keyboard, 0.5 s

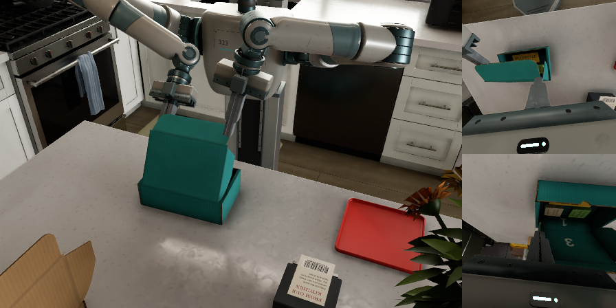R -197 655 987, -27 66 -70, 92 -4 -39, 2. L -2 563 895, -23 97 -4, 92 21 -32, 0. Base. Camera 808, 0 58 82, 100 -1 0

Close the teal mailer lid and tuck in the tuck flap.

R> a1 r1 w1 z19 L> a36 f26 w14 i4 e1
